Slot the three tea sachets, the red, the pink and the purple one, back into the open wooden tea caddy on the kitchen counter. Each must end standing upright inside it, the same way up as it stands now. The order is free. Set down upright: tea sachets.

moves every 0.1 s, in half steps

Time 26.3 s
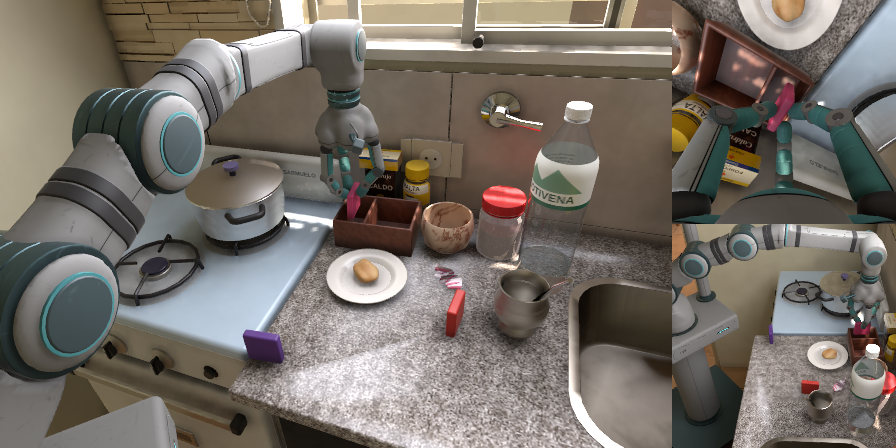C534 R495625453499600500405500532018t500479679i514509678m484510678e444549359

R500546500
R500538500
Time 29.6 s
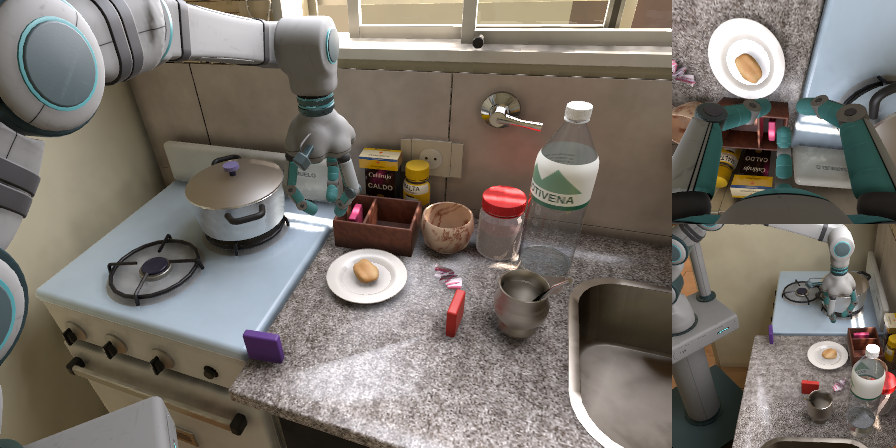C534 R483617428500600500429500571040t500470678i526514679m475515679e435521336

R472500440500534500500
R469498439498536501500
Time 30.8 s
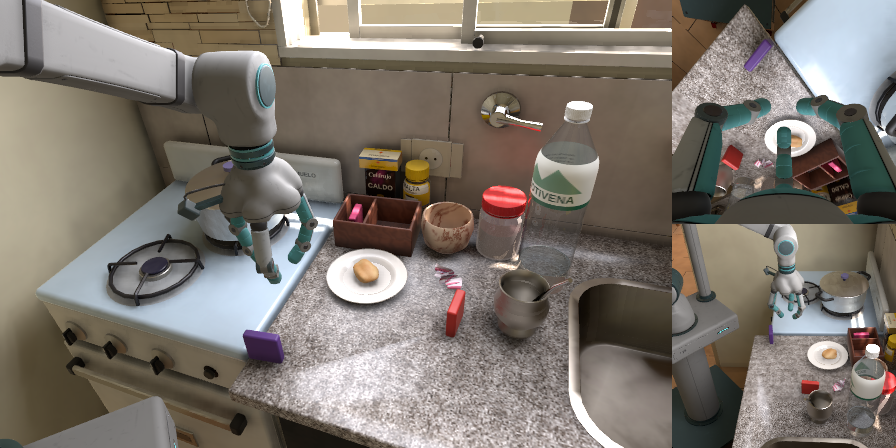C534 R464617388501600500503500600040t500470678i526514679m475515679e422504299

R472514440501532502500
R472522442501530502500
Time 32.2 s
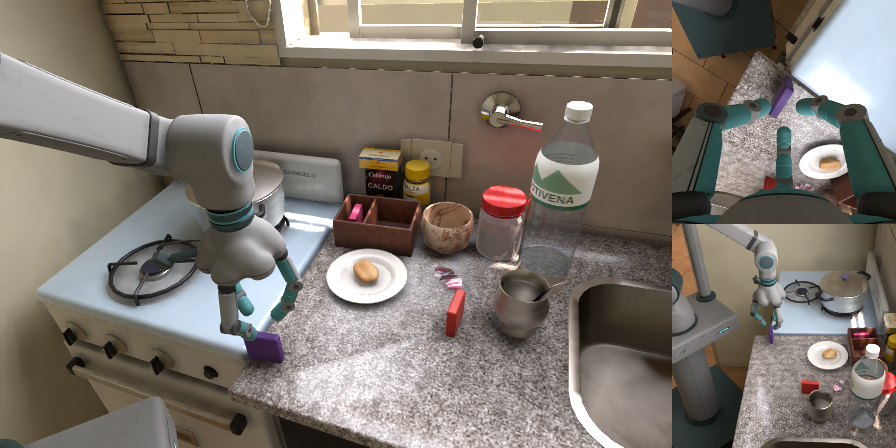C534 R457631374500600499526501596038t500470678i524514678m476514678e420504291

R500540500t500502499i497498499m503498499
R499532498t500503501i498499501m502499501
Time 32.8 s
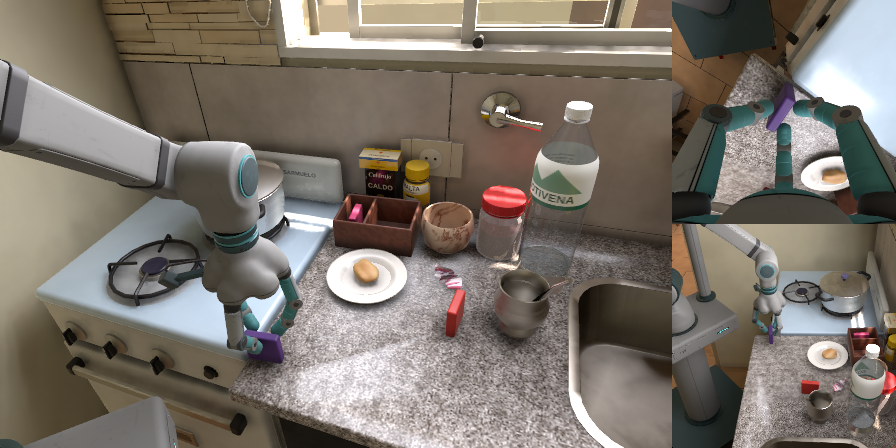C534 R457639374500600500526500596028t500475679i521512679m481511679e421505295

Rt500505500i496498500m505497500
Rt500502500i496497500m505497500
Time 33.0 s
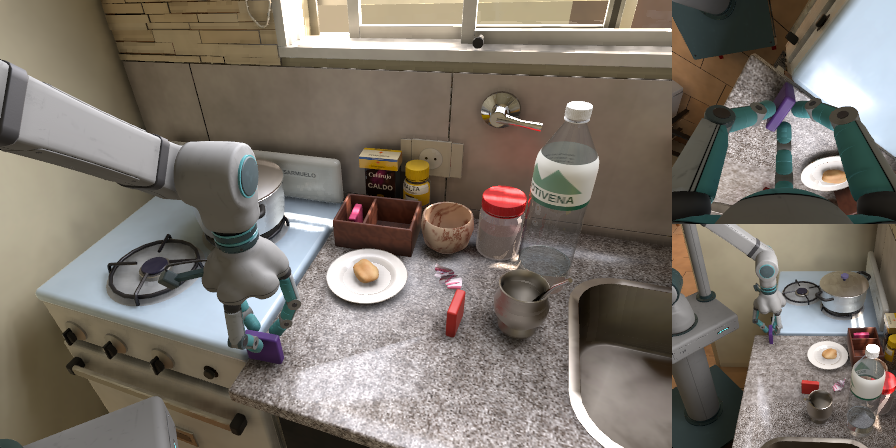C534 R457639374500600500526500596023t500477679i518511679m483510680e421505295

Rt500499500i496497500m500500499
R500498500i495497500
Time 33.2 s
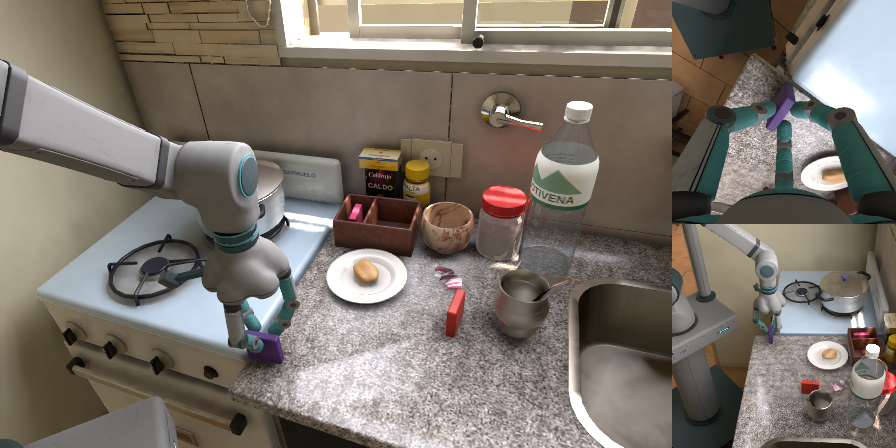C534 R457639374500600500526500596021t500477679i517510679m485510680e421505295

R500484500i495497499
R500464500502498499500i497498499m499500500
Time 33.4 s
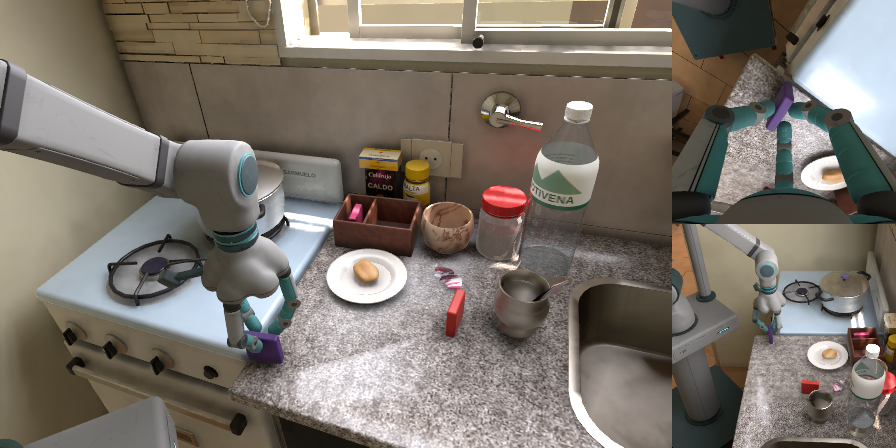C534 R457637373500600500526500596021t500476680i514509680m484510679e420505294

R501440502502494499500t500505498i497498498m504497499
R504424505502488499500i497498498m504497498
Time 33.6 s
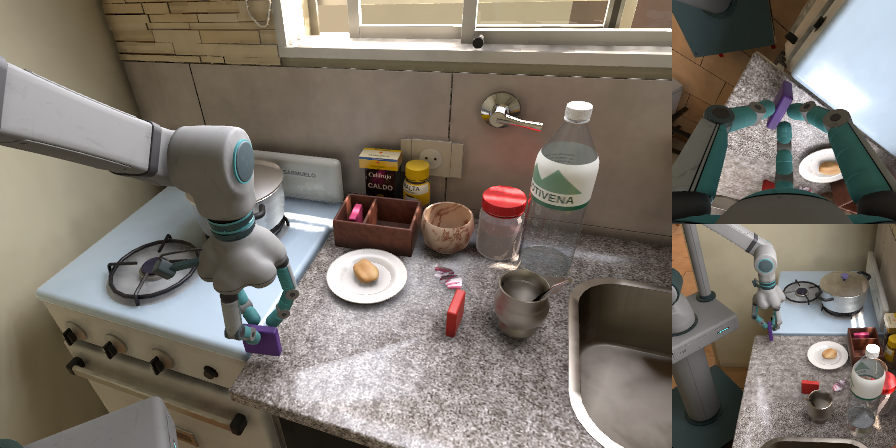C534 R457631374500600501524499597019t500476679i513508679m484510679e419504290

R508422512502478499500i498498498
R515428518504470499500
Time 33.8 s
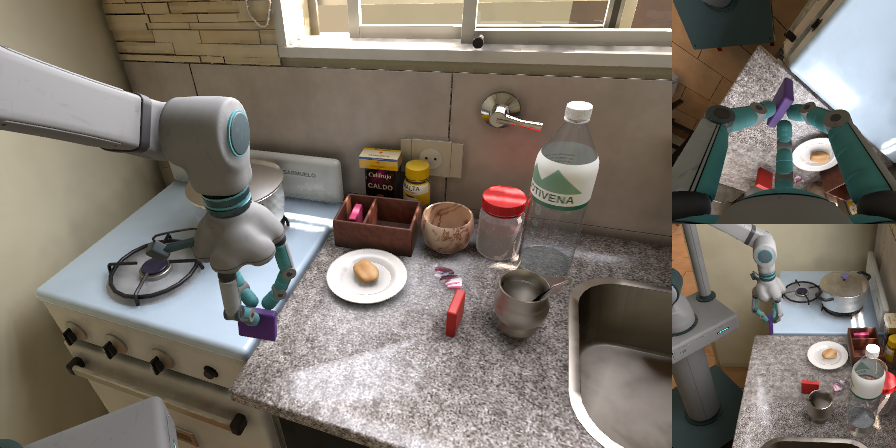C534 R458622375500600502517498599016t500477679i511508678m486509677e419503286

R523440530504468499500i499497499m500499500
R531452542504466499500
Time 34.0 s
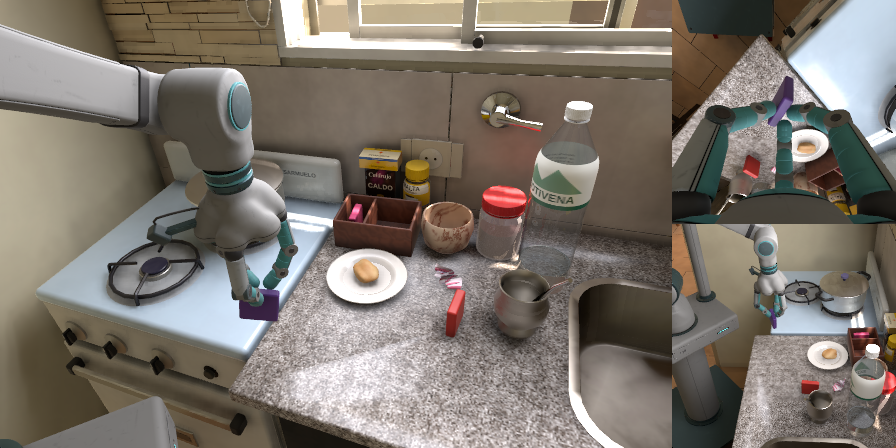C534 R460615378501600504504496600015t500477679i511508678m487508677e418503286

R535472549504466499500
R540484556506466500500
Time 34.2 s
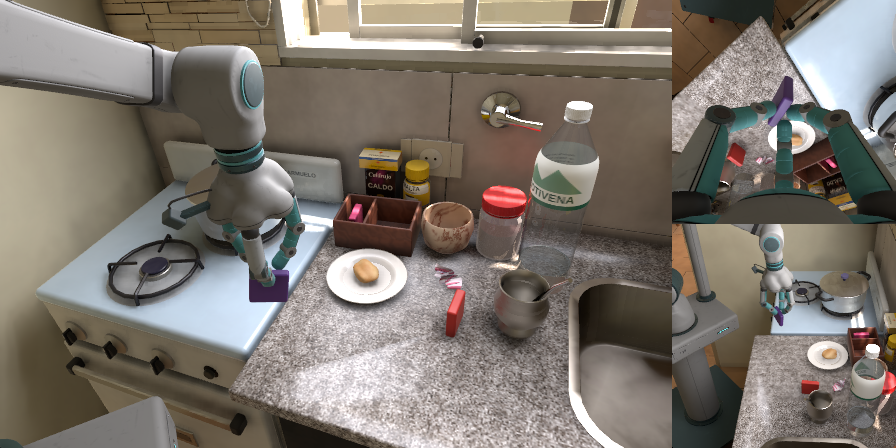C534 R464612383500600505491495599015t500477679i512508678m487509678e420503290

R542496558506466500500
R545500559506466500500
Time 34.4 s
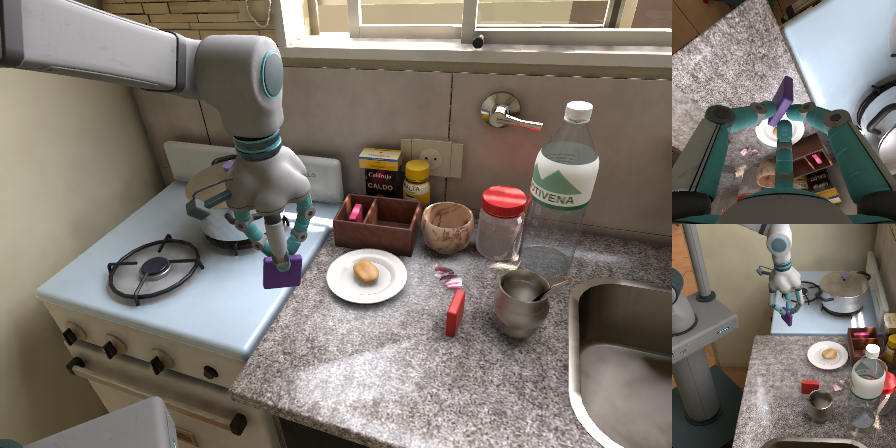C534 R469611390499600508478492597015t500477679i512508678m487509678e422504296

R543502559506466500500
R542504558506466500500
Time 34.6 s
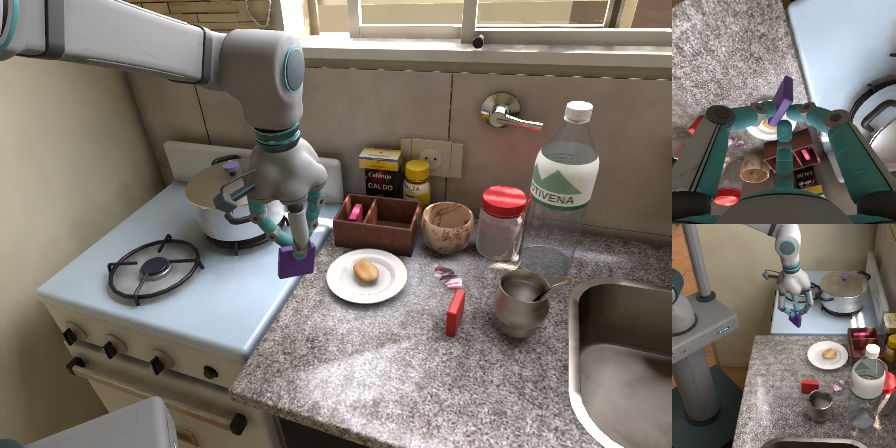C534 R474611397498600509465490593015t500477679i512508678m487509678e425505303

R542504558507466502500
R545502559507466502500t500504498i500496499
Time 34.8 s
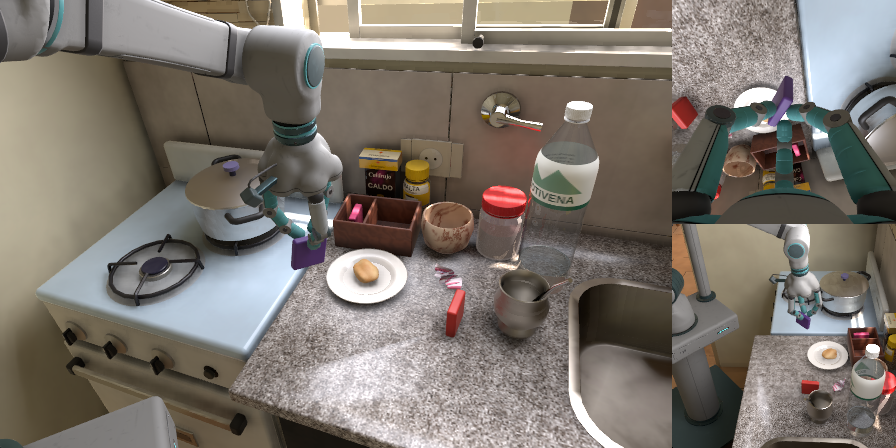C534 R478612403495599511453488588015t500477679i512508678m487509678e429507309

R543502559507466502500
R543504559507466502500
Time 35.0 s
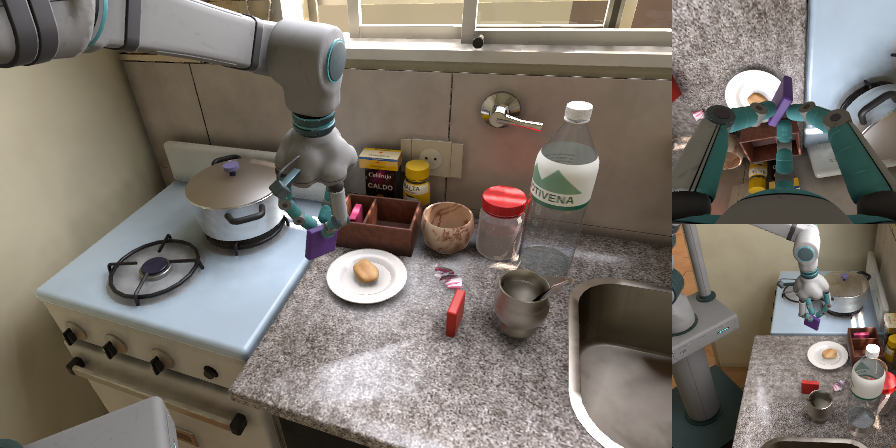C534 R483612410493599512442486580015t500478679i512507678m487509678e432510316

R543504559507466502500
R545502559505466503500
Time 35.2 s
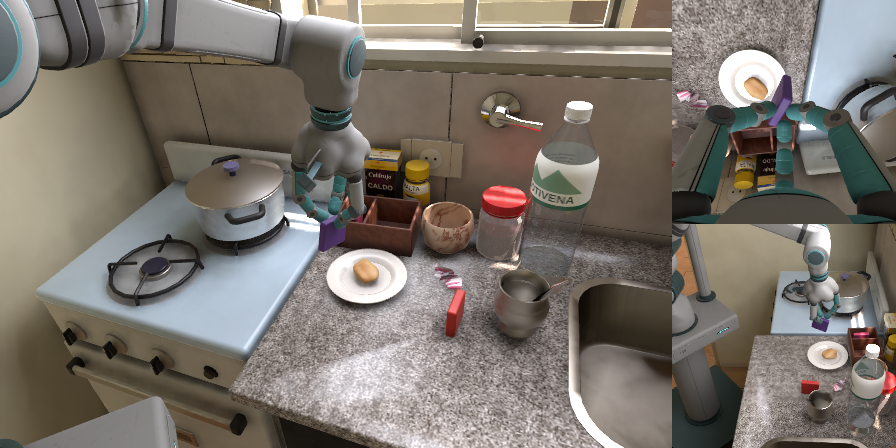C534 R488613417490599513432484572015t500478679i512507678m487509678e436513323

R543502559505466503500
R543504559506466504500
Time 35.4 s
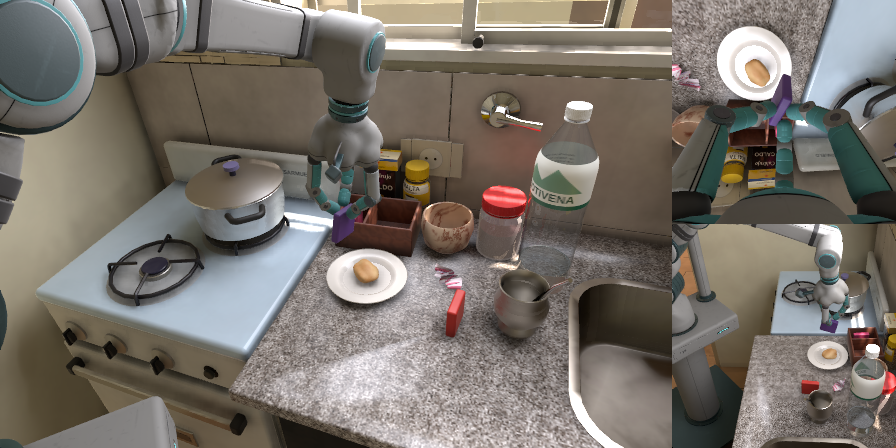C534 R493613423487598513423482562015t500478678i512507678m487509678e441518330

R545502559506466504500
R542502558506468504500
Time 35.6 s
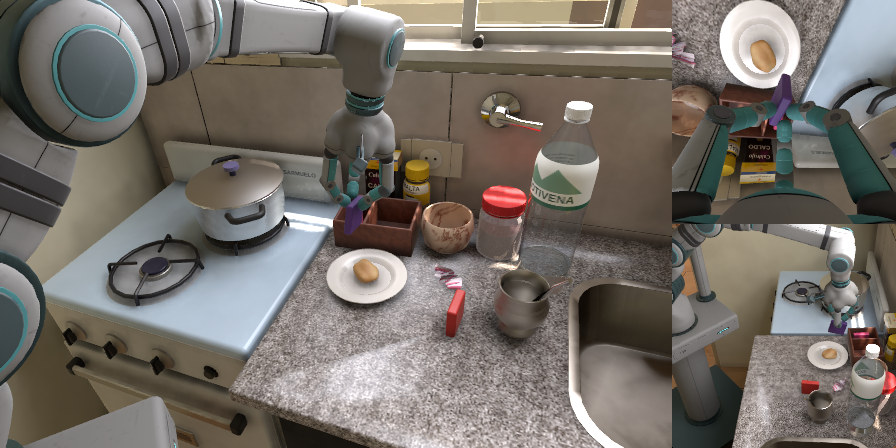C534 R498613430484598513416479551015t500478678i512507678m487509677e446525337

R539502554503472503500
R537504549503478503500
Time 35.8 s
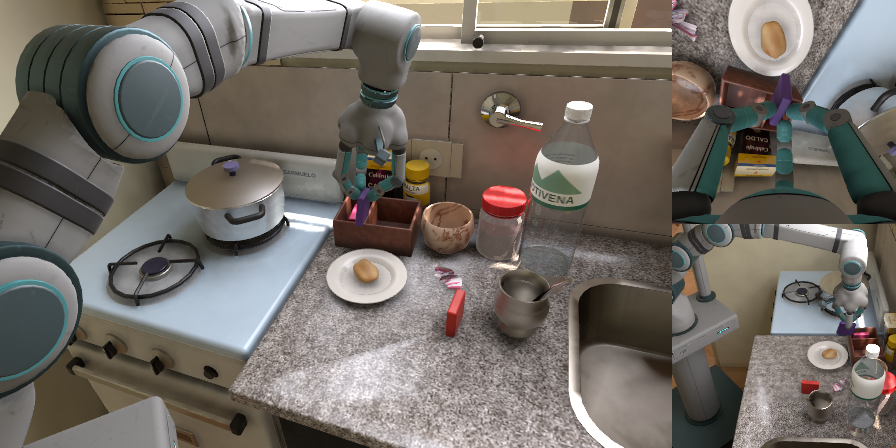C534 R502613436481597512411478541015t500478678i513507678m487509677e451532343

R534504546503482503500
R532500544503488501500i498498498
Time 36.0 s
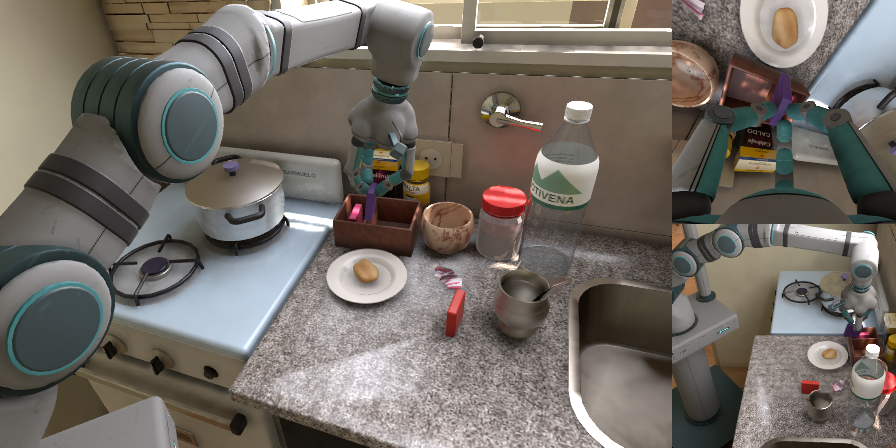C534 R506614441479597511409476534015t500478678i513507678m487509677e455541349

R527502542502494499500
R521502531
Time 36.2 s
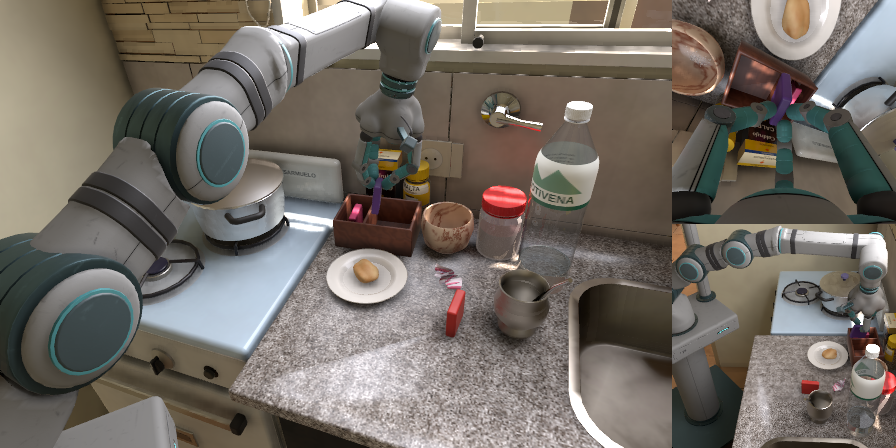C534 R509614445478597511408476531015t500478678i512507678m487509678e458550354

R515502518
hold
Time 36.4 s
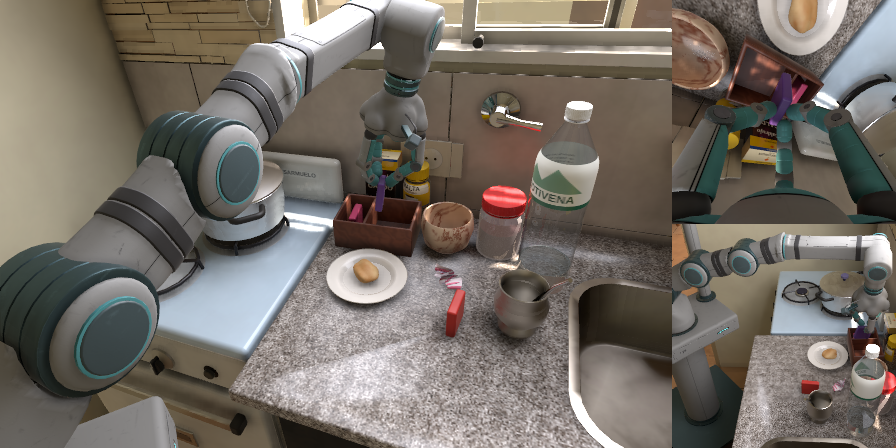C534 R510614448479597511408476531015t500478678i512507678m487509678e459557357

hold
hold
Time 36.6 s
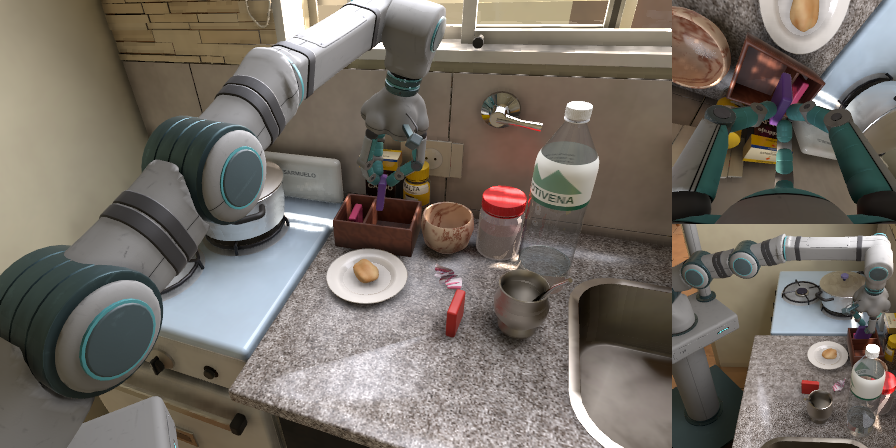C534 R511614448479597511408476531015t500478678i512507678m487509678e460557357

hold
R500502500
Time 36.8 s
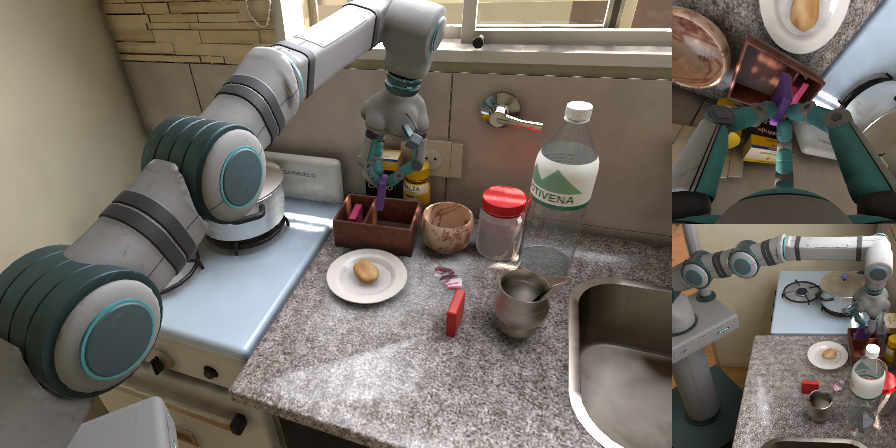C534 R511614448479597511408476531015t500478678i512507678m487509678e460557357

R501508502503502501500
R501516504503504501500
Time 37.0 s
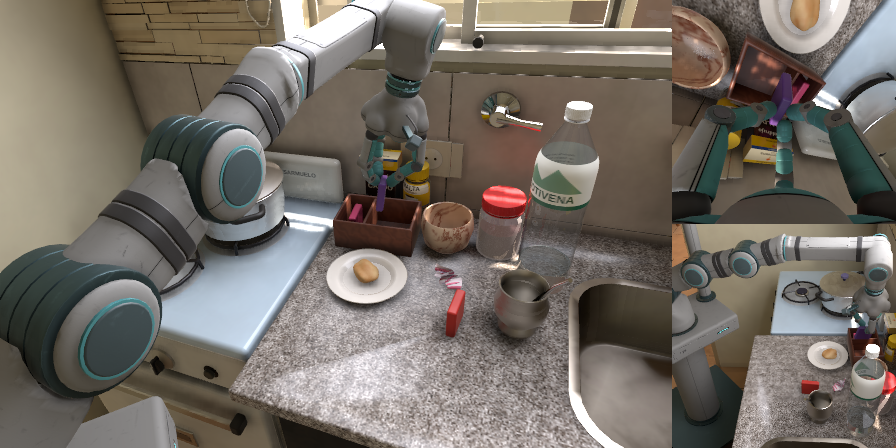C534 R511615448478597512408476532015t500478678i512507678m487509678e460556356

R503520503502504499500
R503528503504506499500
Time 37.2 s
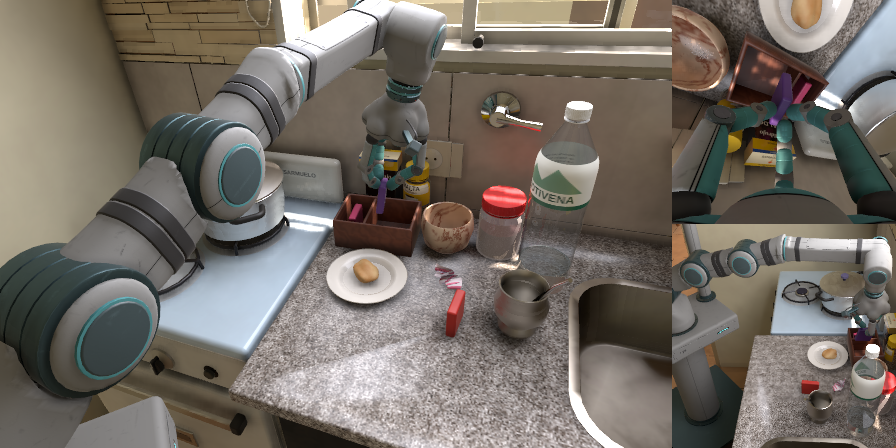C534 R511617448478597513409475533015t500478678i512507678m487509678e460556356

R504530505506506498500
R503534503506506498500
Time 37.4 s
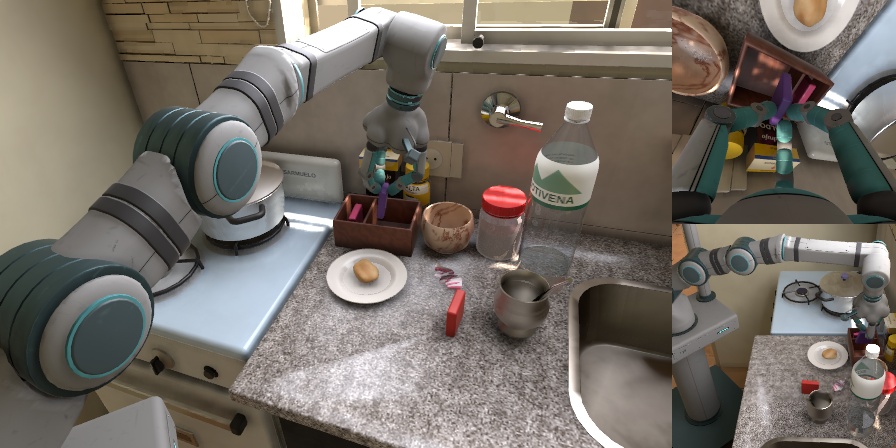C534 R511621449479597515410475535015t500478678i512507678m487509678e459553355

R501536502504506499500
R502534499504504499500
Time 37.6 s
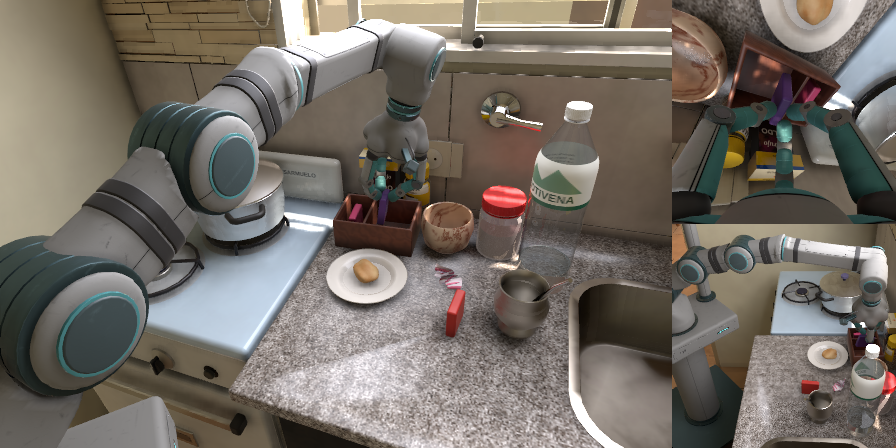C534 R511625449480596517410475536015t500478678i512507678m487509678e459552354

R502532499504502499500
R499528498504502499500
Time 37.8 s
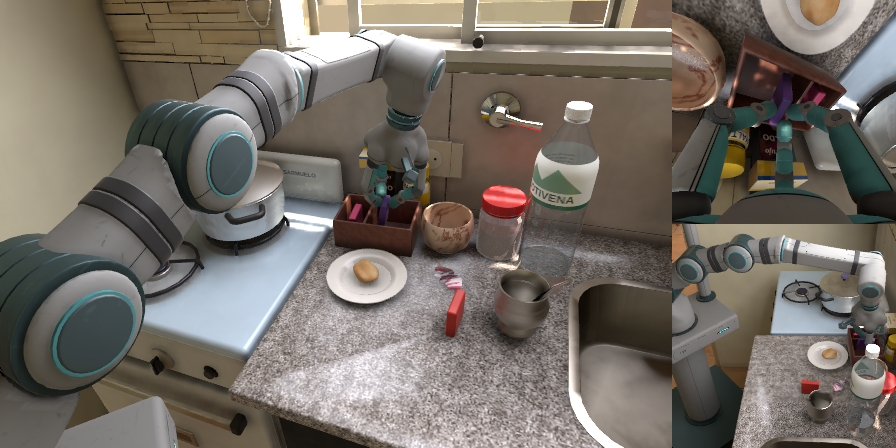C534 R512629449480596519410475537015t500478678i512507678m487509678e459551353

R499524496504502501500
R499520498
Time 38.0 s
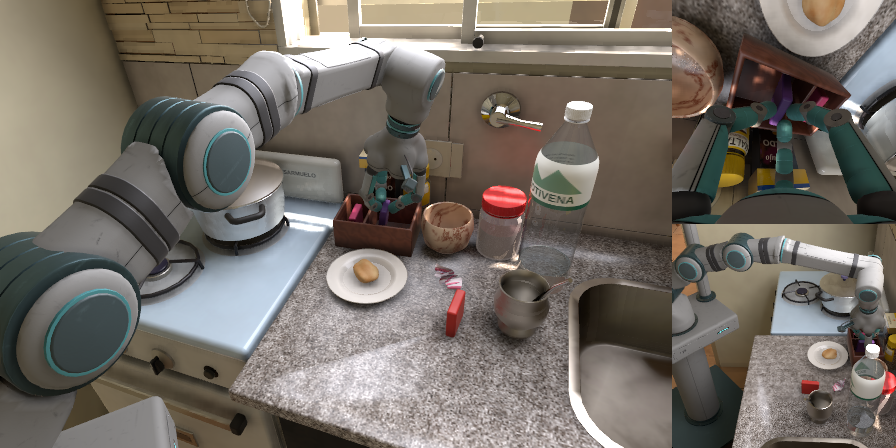C534 R511631449480596520411474537015t500478678i512507678m487509678e458550353

R499514498504500499500
R497514497504500499500
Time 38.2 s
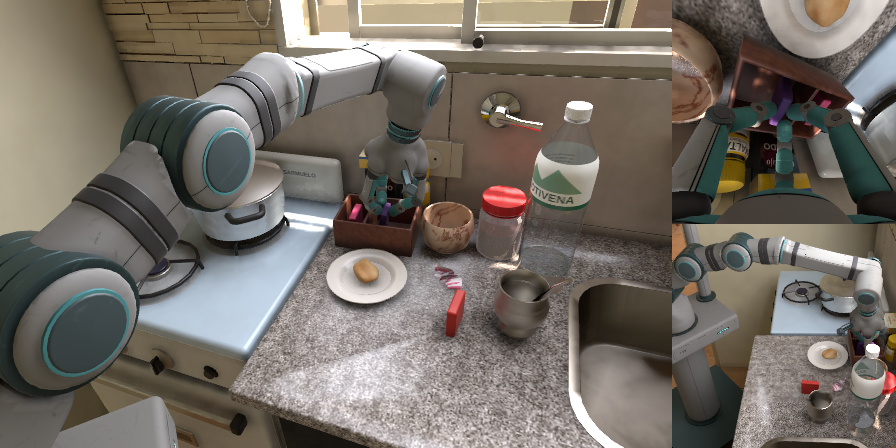C534 R511633449481596521411474537015t500478678i512507678m487509678e458549352

R499508496506502498500
R500506494508502497500
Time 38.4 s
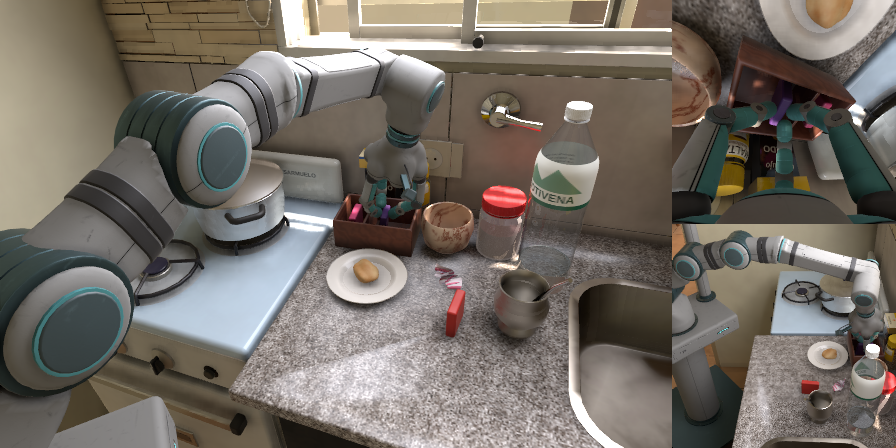C534 R511634449481595523411473537015t500478678i512507678m487509678e458548351

R500504494510502499500
R498502494512504498500
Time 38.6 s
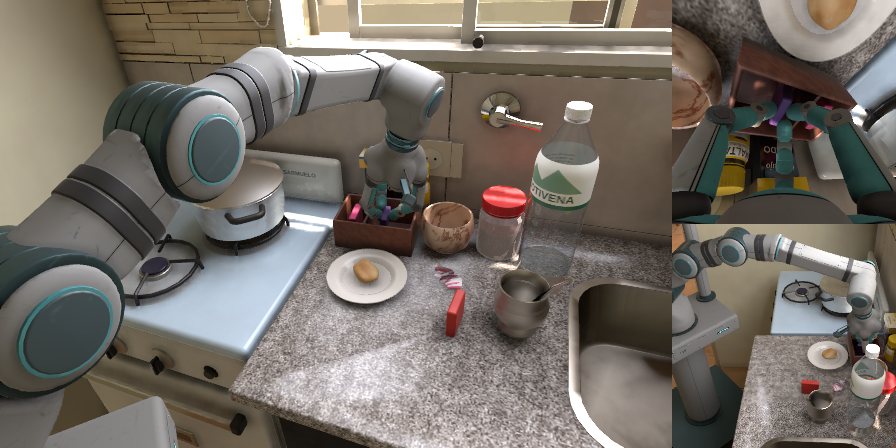C534 R511635448482595527411473536015t500478678i512507678m487509678e457545349

R497502492510504499500
R498502494508502497500
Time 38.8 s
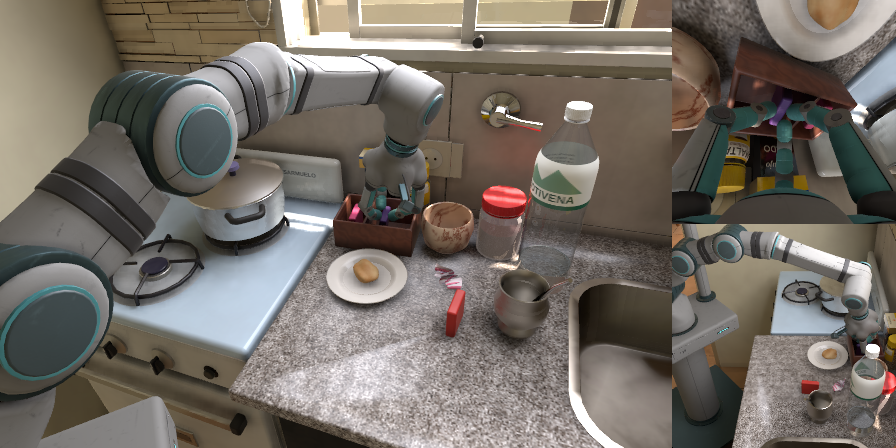C534 R511635447483593531411472537015t500478678i512507678m487509678e456541347

R499504496506502498500
R499500498
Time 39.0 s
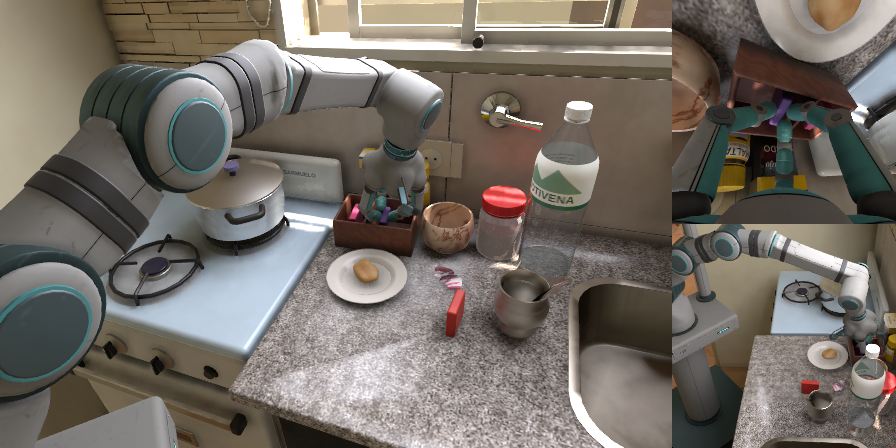C534 R511635447484593534411472536015t500478678i512507678m487509678e456540345

hold
R499500498
hold
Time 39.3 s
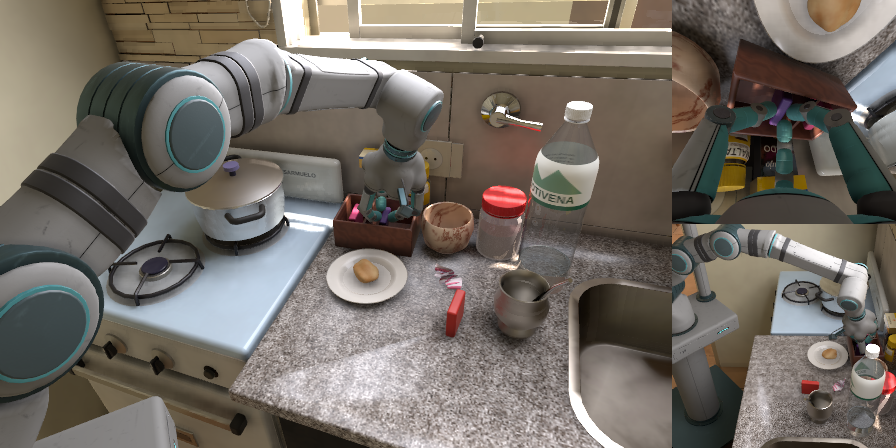C534 R511635447484593534411471537015t500478678i512507678m487509678e456540345

Rt500502500i499498500m501499500
Rt500501500i500499500m501500500
Rt500499500i501500500m499501500
Rt500497500i503501500m497502500
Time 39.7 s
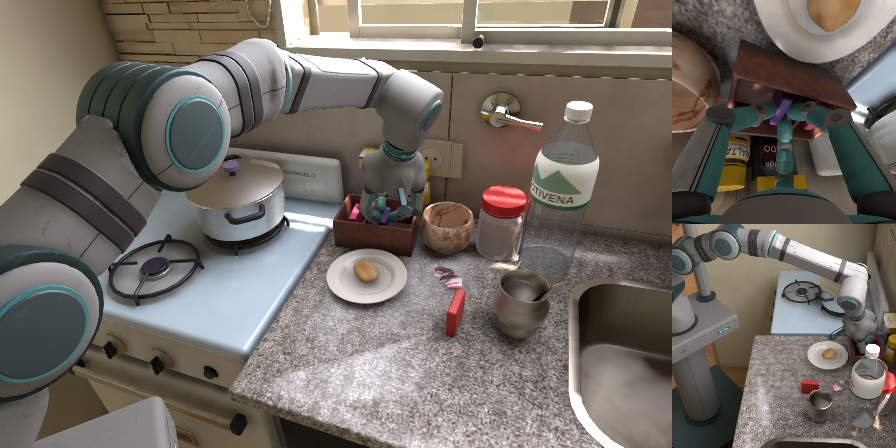C534 R511635447484593534411472537016t500477679i513508678m487509678e456539345

Rt500496500i503502500m496502500
hold
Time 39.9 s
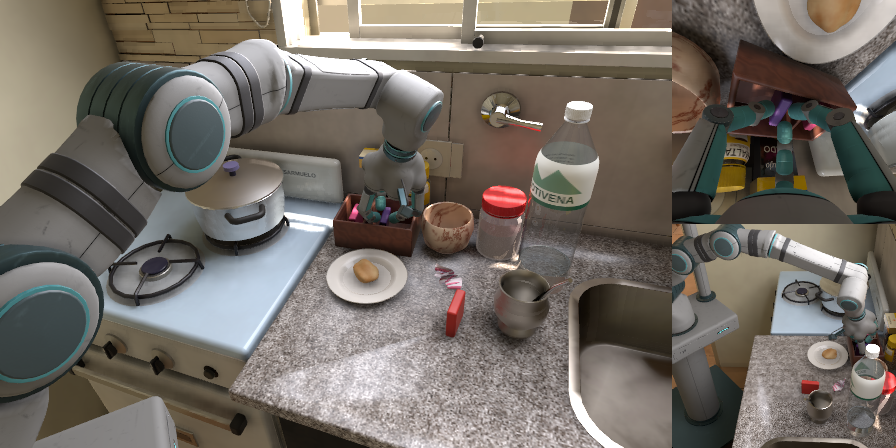C534 R511636447484593534411472537022t500475679i515509678m484510678e456540345

Rt500500499i504502500m496502500
Rt500502500i505502501m496501501
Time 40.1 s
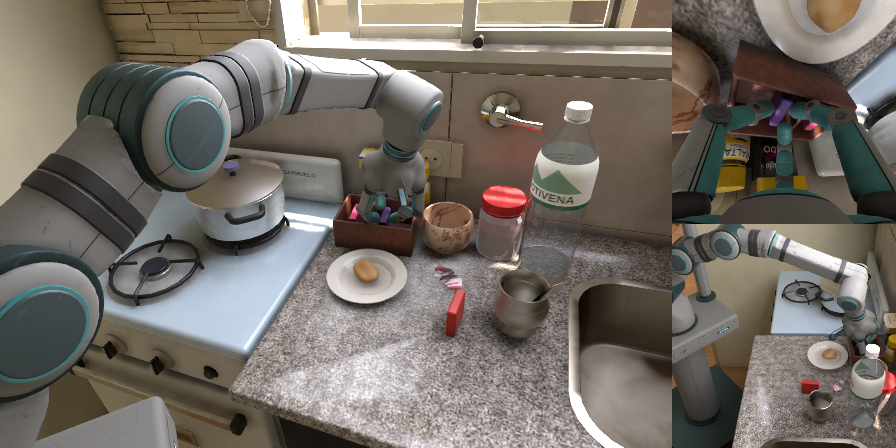C534 R511636447484593534411472537024t500475678i517510678m482511678e456540345

Rt500501500i505502501
Rm497501501
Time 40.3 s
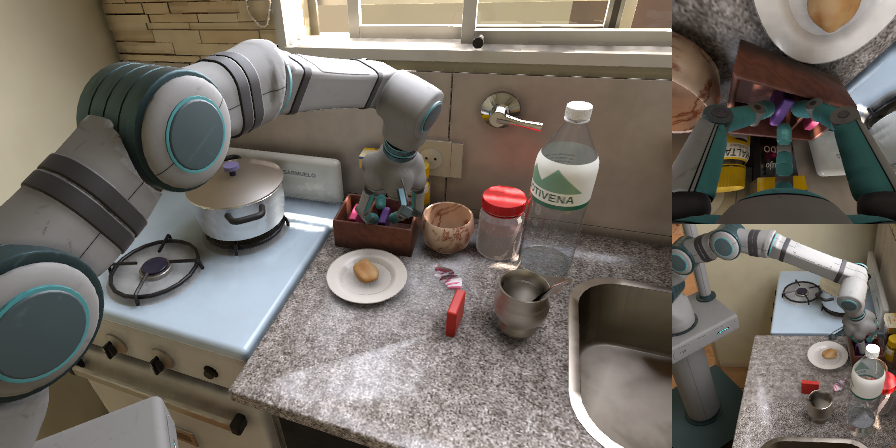C534 R511635447484593534411472537027t500476678i520511679m480512678e456540345

Ri502501500
hold
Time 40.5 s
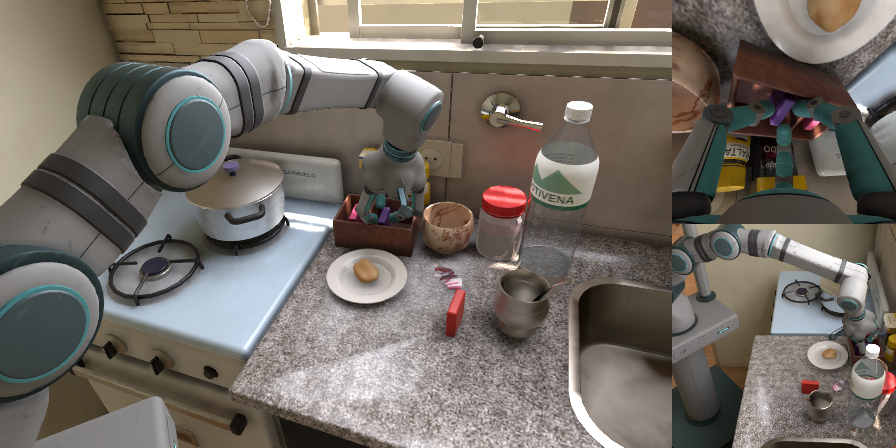C534 R511635447484593534411472537029t500476678i521512679m479512679e456540345

hold
hold
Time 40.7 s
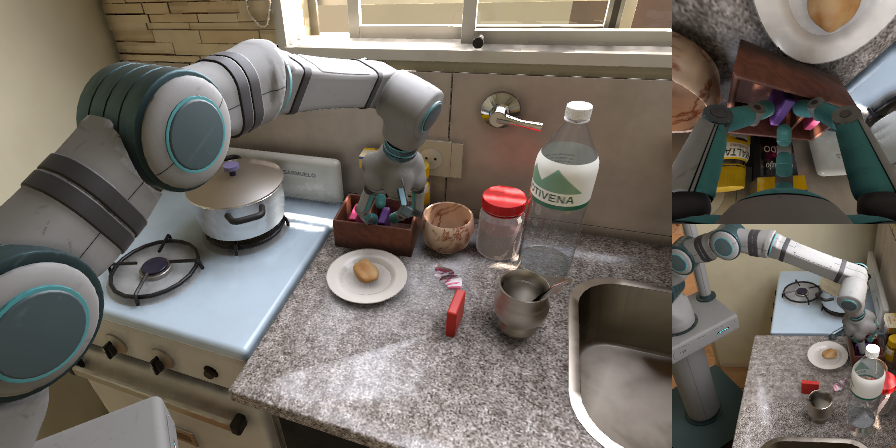C534 R511635447484593534411472537029t500476678i521512679m479513679e456540345

R500484500
R500464500t500495500i505503500m496502500
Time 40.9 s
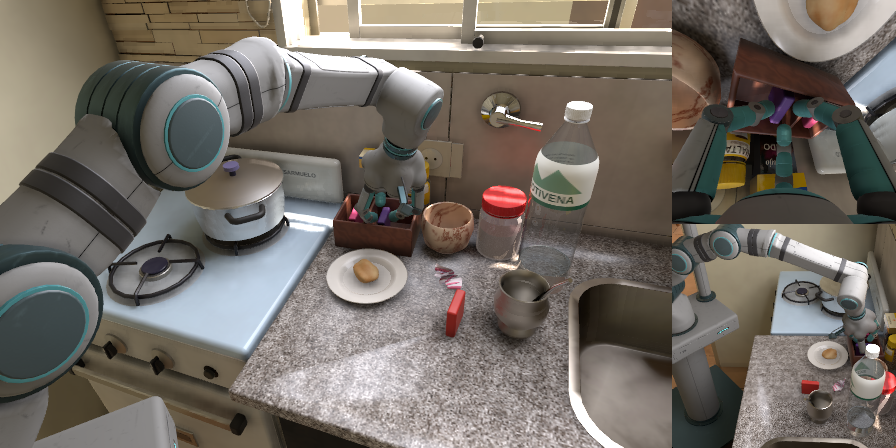C534 R511633447484593534411471537030t500475678i521512679m479513679e456539345

R503442495
R505432484497500499500
